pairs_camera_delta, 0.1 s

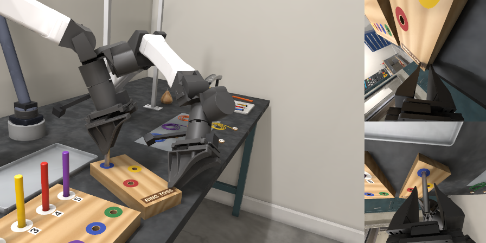R -179 59 750, 32 91 25, 11 -30 95, 40. L -19 141 707, -16 86 -48, 50 49 72, 21. Camera 398, 10 -94 -33

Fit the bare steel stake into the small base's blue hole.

R: position x=+0 y=+0 z=+0 | L: position x=+1 y=+1 z=+1 rotation rx=+0.3 ry=-0.2 rz=-0.3 grip=+4
